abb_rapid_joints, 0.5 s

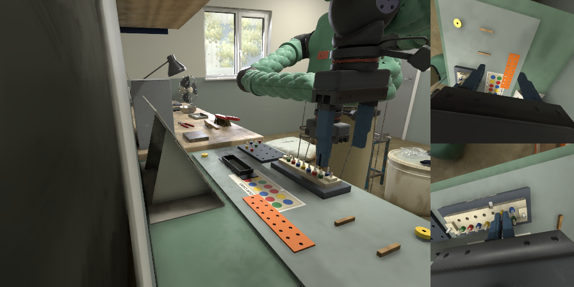R joints 72 -8 -87 71 -109 89 -90, 718 361 939, 0 0 -100, 20 98 0, 5. L joints 89 53 -94 73 -90 86 99, 921 513 1072, 0 0 -100, 98 -20 0, 72. Torso joints 783. Base. Camera 1299 707 1193, -50 -81 -30, -84 54 -3
T_ROB_R: MoveAbsJ [71.9,-8.2,-86.6,71.1,-109.2,89.2,-89.8], vmax, fine, tool0;
T_ROB_R: g_MoveTo 4.7;
T_ROB_L: MoveAbsJ [89.5,52.5,-93.6,73.4,-89.5,85.6,99.2], vmax, fine, tool0;
T_ROB_L: g_MoveTo 71.8;
Set_torso [783.3];
Set_base [0.0,0.0,0.0];

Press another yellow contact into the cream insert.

T_ROB_R: MoveAbsJ [71.4,-8.3,-87.1,70.6,-109.5,88.5,-90.0], vmax, fine, tool0;
T_ROB_R: g_MoveTo 0.0;
